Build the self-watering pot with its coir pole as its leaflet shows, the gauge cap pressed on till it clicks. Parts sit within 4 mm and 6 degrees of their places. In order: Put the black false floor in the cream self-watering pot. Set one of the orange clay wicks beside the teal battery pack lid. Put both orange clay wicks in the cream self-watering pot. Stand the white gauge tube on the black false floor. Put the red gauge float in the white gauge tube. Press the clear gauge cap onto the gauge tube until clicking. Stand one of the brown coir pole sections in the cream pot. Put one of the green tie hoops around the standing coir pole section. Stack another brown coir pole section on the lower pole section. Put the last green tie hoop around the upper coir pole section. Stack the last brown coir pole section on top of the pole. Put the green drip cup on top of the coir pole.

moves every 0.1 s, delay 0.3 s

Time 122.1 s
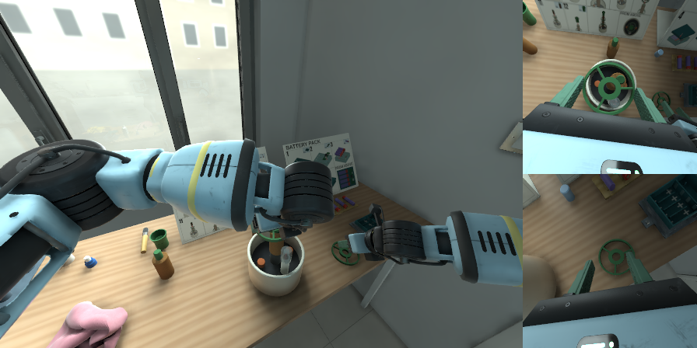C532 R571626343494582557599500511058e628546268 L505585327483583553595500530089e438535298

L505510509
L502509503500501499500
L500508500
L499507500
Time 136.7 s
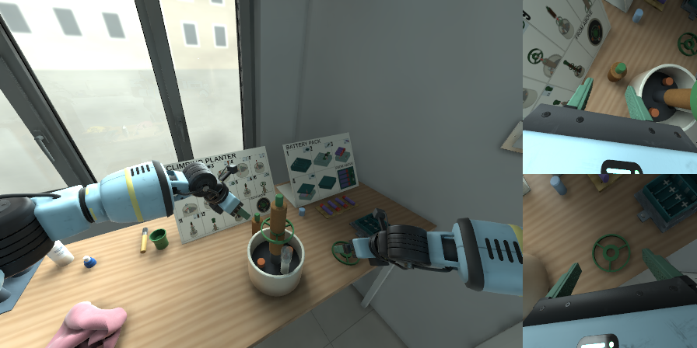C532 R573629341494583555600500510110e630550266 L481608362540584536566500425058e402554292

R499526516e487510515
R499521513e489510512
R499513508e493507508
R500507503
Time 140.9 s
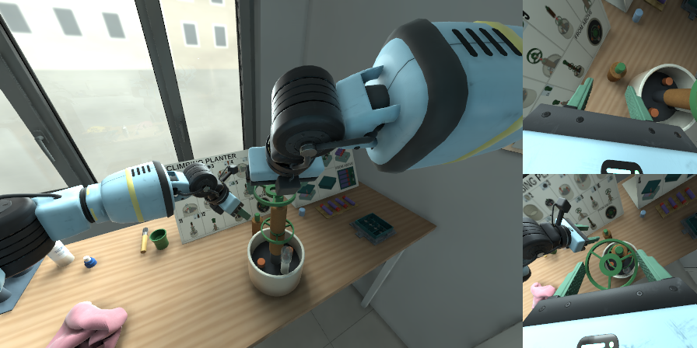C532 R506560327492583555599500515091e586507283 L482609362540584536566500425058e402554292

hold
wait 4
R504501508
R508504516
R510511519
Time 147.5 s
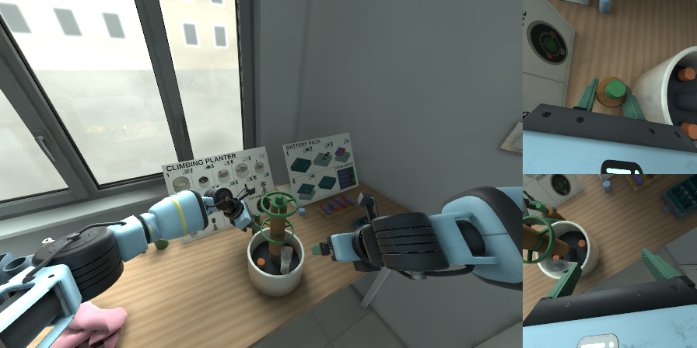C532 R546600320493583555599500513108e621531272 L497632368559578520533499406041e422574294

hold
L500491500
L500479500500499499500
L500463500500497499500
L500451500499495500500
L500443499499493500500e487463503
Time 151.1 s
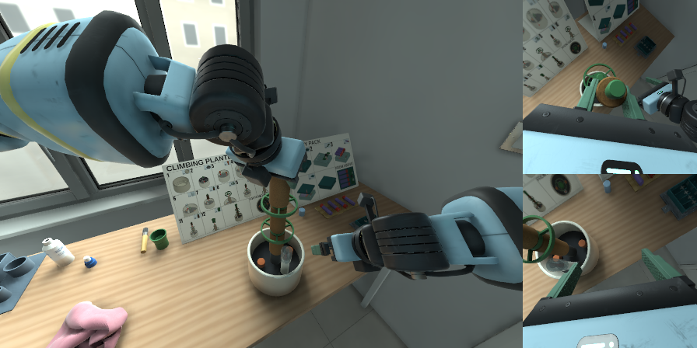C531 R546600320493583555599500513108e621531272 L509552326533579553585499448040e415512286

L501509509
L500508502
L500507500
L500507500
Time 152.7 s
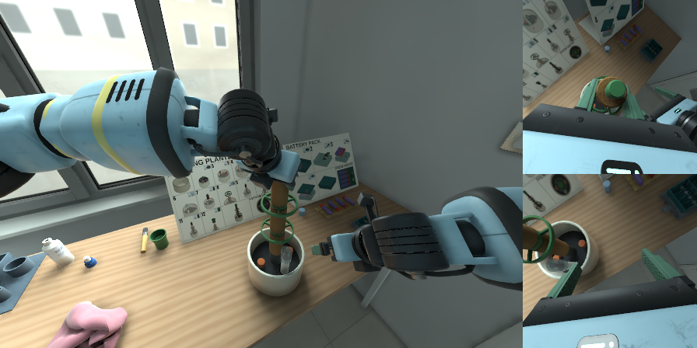C531 R546601320493583555599500513108e621531272 L511562337533578553585499448040e418520291

hold
hold
L500498499
L497492495e498492496
L493484490
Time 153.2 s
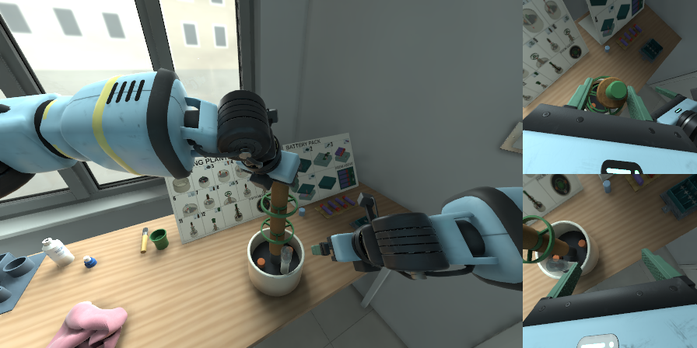C532 R546601320493583555599500513108e621531272 L511562337533578553585499448058e418520291

L489477485
L485474482500500500518
L475486486
L464502492
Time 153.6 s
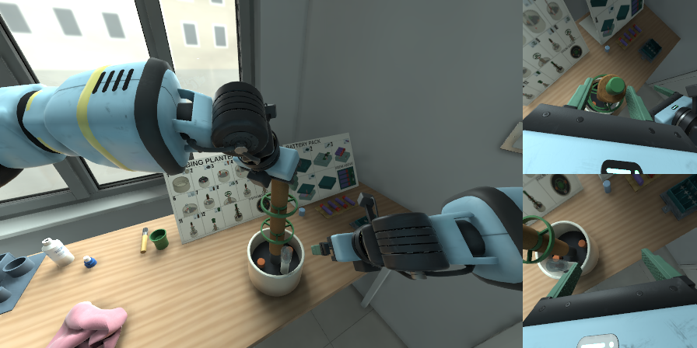C532 R546601320493583555599500513108e621531272 L509558335533578553585499448058e416517289

L455518500e458513487
L450528505
L449532506499499501500
L450533506
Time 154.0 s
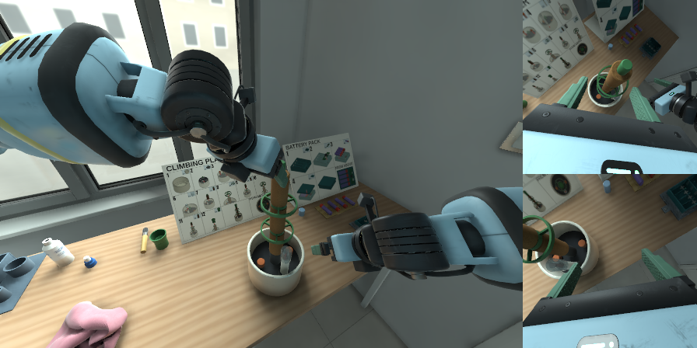C531 R546601320493583555599500513108e621531272 L498553329533578553585499448076e405515284

L450534506499499501500e462525479
L450533507e465523476
L450533507500498501500e467523474
L450534506499498501500e471522474
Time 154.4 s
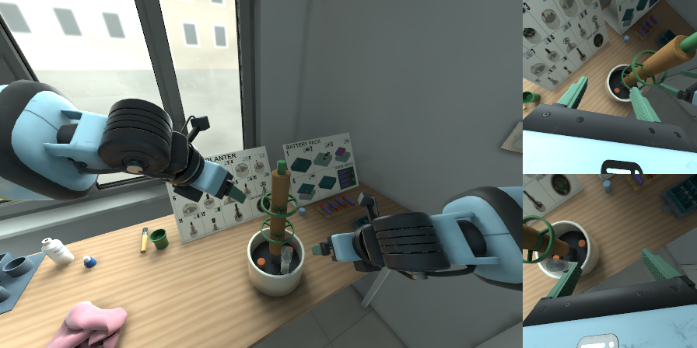C532 R546600320493583555599500513108e621531272 L476566331532579553586499449076e386526277

L449534507e473522471
L450532507e477520471
L448534507499499501500
L448534507499498501500
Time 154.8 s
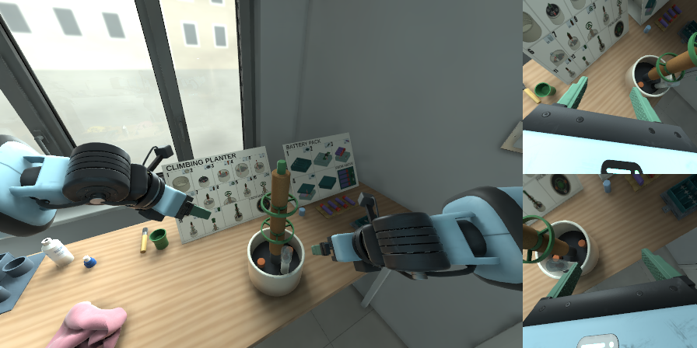C532 R546600320493584555599500513108e621531272 L454581333530580552587500450076e371536265

L449534507
L450533506
L451534507500499501500
L452535508
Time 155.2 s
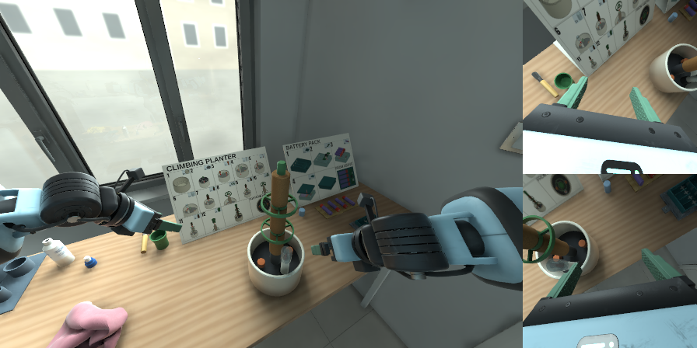C531 R546601321493583555599500513108e621531272 L431596336529581551587500452076e362545253

L460535511500499501500
L470535513e502505506
L484528511500499500500
L495516509
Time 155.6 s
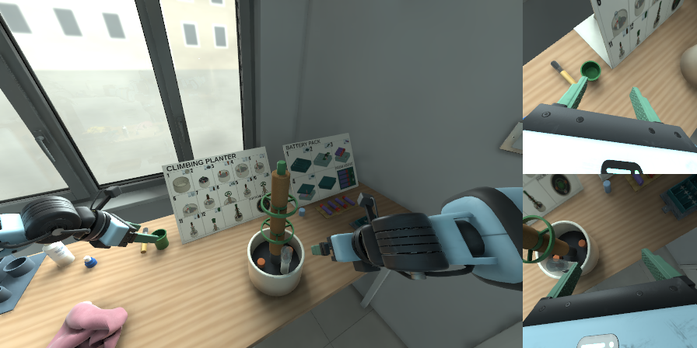C531 R546601321493583555599500513108e621531272 L409612339528581551588500452076e358551245

L499509505
L500504502
L500502501
hold
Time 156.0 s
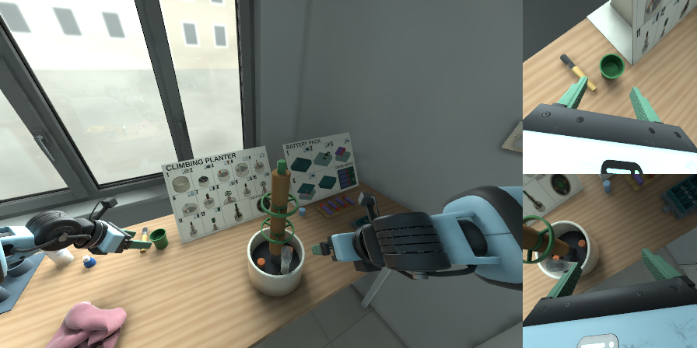C532 R546600320493584555599500513108e622530272 L401623343527581551588500453076e359553247

hold
hold
hold
L502506503
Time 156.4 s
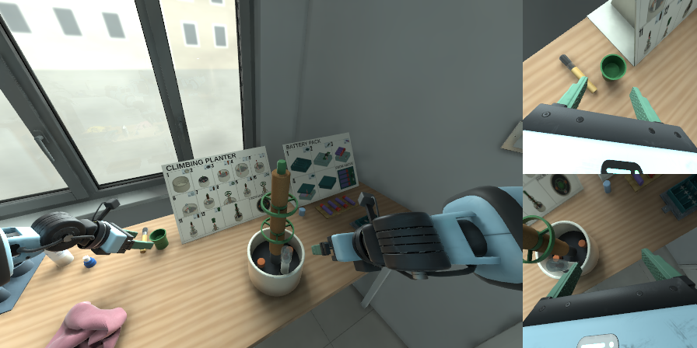C532 R546600320493583555599500513108e621531272 L401624344527581552588500453076e360553248

L505513507499500500500
L509523513
L512529517
L511528517
L508522514
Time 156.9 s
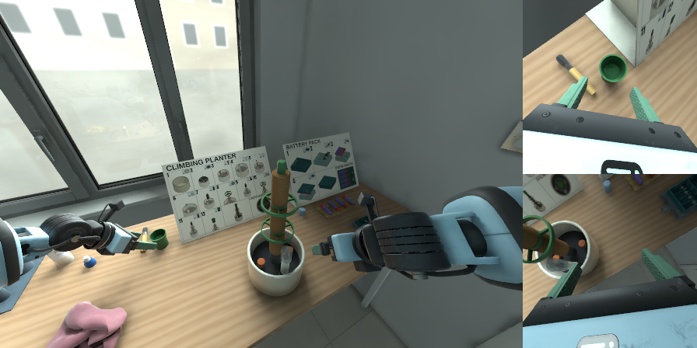C531 R546600320493583555599500513108e621531272 L402628347527582551588500453076e361554251

L505516510
L503510506
L501505503
hold
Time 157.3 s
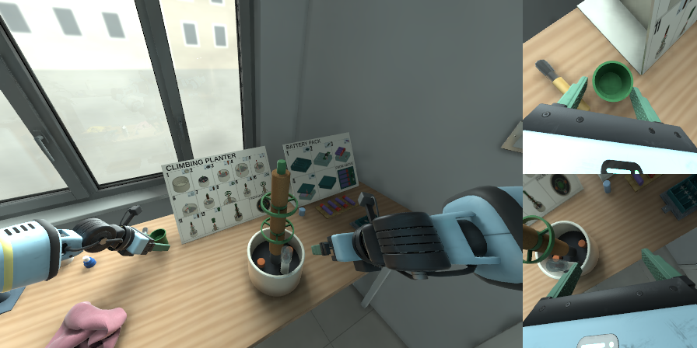C532 R546600320493584555599500513108e621530272 L407640353527582551588500453076e367559261

hold
L501500500500500500460
L500500500500499500460
L500500500500500500460
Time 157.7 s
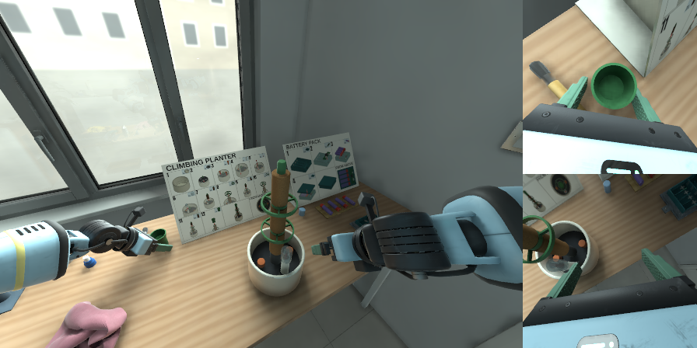C532 R546600320493583555599500513108e621530272 L407642354527582551588500453076e368560263

L500500500500500500460
L500500500500500500460
L500500500500500500490
L500500500500500500490
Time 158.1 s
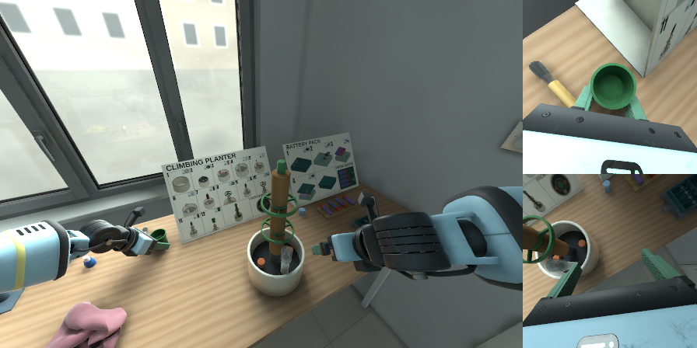C532 R546600320493583555599500513108e621531272 L407642354527582551588500453041e368560263

L500500500500500500490
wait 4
L500491500
L501480499e497488497
L507466497
L515457494499501500500
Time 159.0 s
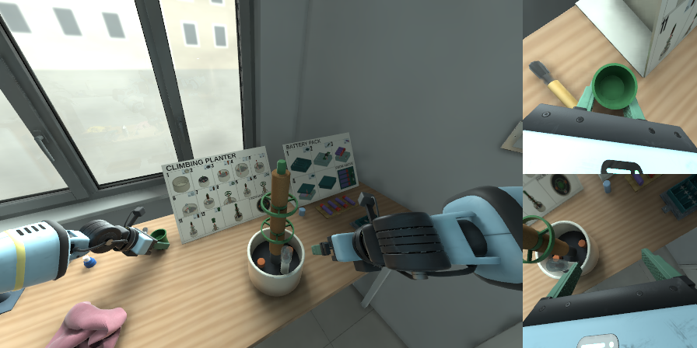C532 R546600320493583555599500513108e621531272 L407642354527582551589500454041e368560263

L524454490
L532453488
L537456486
L541459485500501500500e503483504
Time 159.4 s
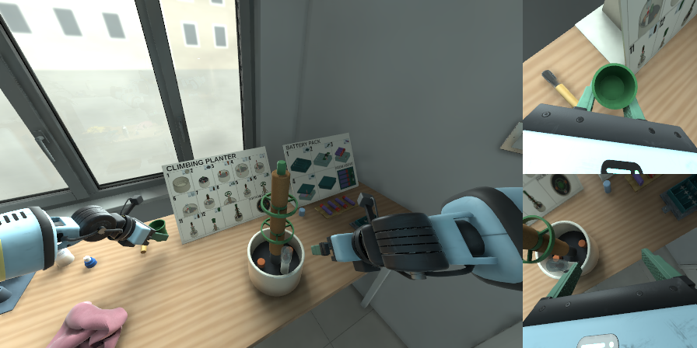C532 R546601320493583555599500513108e621531272 L412626353527582550588500453041e366555260

L543461484500502500500e506483508
L544461483e508484510
L544461483e510483512
L543462484499501500500e513480514
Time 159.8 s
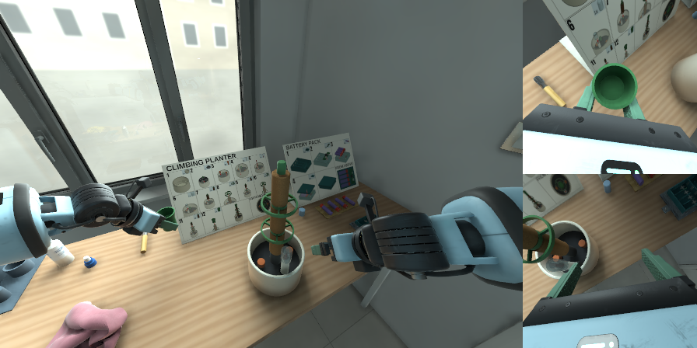C531 R546600320493584555599500513108e621531272 L429606347527582551588500452041e366547260

L544463484499502500500e517479517
L544461484e518476515
L543464483500501500500e522477517
L544461483e523475516
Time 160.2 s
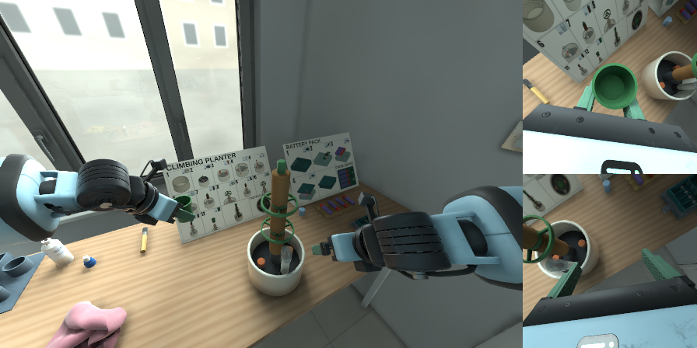C532 R546600320493583555599500513108e622531272 L448589340528582550587500451041e370539265

L543462483500501500500e528473516
L543461484e529472514
L543463484499501500500e532473513
L544462483500502499500e534472510
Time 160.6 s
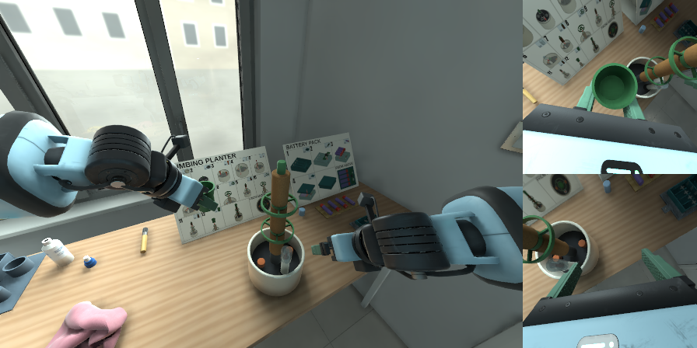C532 R546600320493583555599500513108e621531272 L467572332528582550587500450041e380529272

L543462483
L542462484500501500500
L540465485
L535469487
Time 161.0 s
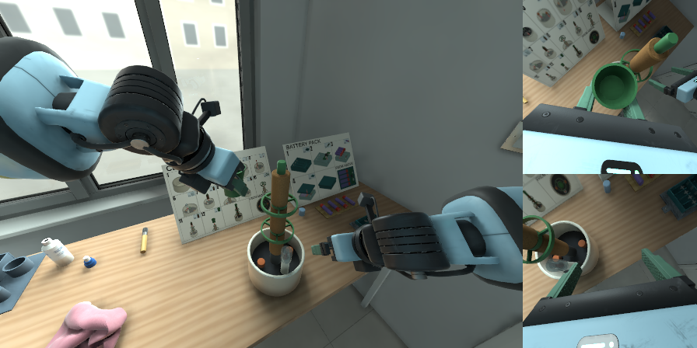C532 R546600320493584555599500513108e621531272 L486555325530582549586500449041e394516278

L525477491
L515486494
L507493497
L503497499
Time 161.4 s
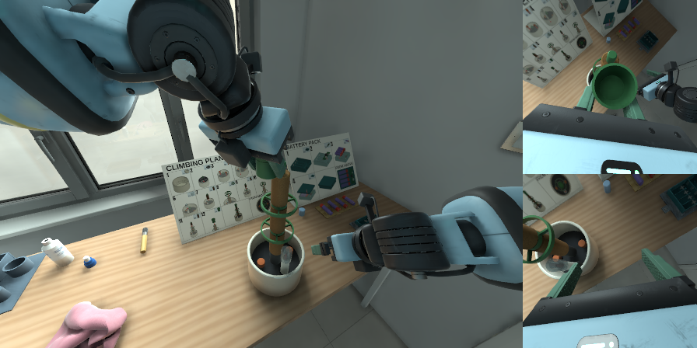C532 R546600320493583555599500513108e621531272 L503540319530582549585500448041e410505280

hold
hold
hold
hold
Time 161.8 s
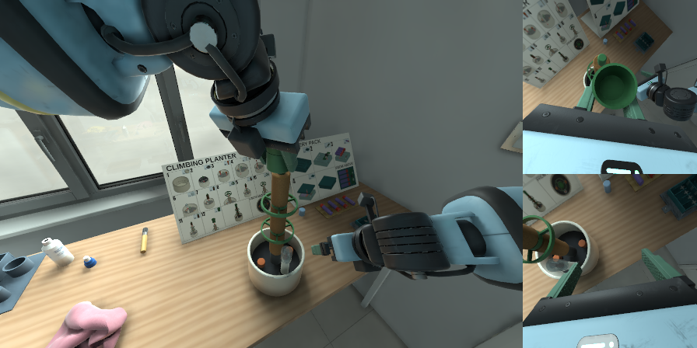C532 R546600320493584555599500513108e621531272 L506538318530582549586500448041e414503280

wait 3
L501500509
L503501519
L506502527e509504506
L507503531
L506506529
L504510524
